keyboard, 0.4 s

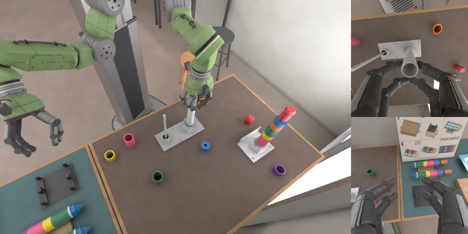R -373 486 226, 30 74 -60, -89 0 -45, 53, tips 18 -35 146, 18 35 146, -18 35 146, -18 -35 147. L 81 545 422, 0 100 0, 91 0 42, 24, tips 18 20 146, 18 -20 146, -18 -6 142, -18 7 142. Camera 747, 1 83 55, 100 -1 0

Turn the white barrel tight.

L> a15 w1 e48 x15 index 0 -1 1 middle 0 -1 0 ring 0 1 0
